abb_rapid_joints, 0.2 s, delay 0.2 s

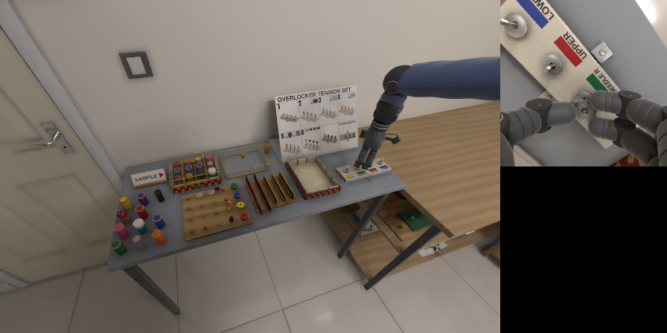R joints 110 46 -127 90 -67 14 -25, 829 -428 57, 0 1 -100, -92 39 0, 12, tips 0 -18 158, 15 16 159, -15 16 159. Torso joints 659. Base. Head 4 43. Camera 139 -1 660, 72 6 -69, 7 -100 -1
MoveAbsJ [110.3,45.8,-127.3,89.9,-67.1,13.7,-24.6], vmax, fine, tool0;
g_MoveTo 11.5;
Set_thumb [0.0,-18.4,158.0];
Set_index [15.2,15.5,159.3];
Set_middle [-15.2,15.7,159.5];
Set_torso [659.2];
Set_base [0.0,0.0,0.0];
Set_head [4.2,43.3];

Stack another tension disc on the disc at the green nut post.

MoveAbsJ [108.1,46.4,-124.9,89.4,-68.1,12.2,-25.3], vmax, fine, tool0;
g_MoveTo 8.3;
Set_thumb [0.0,-16.3,156.8];
Set_index [15.2,14.5,158.8];
Set_middle [-15.2,13.8,158.7];
Set_head [4.1,43.2];
